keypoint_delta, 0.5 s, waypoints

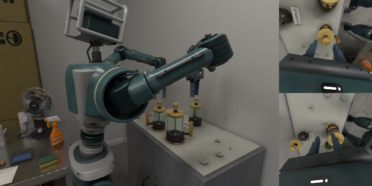R 276 205 817, 0 100 0, -65 0 -76, 37. L 116 261 977, 0 100 0, -95 0 -32, 52. Base. Camera 487, -1 23 97, 100 2 0

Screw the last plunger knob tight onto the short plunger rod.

R500500500 L500531499511500505488500496 B500500500
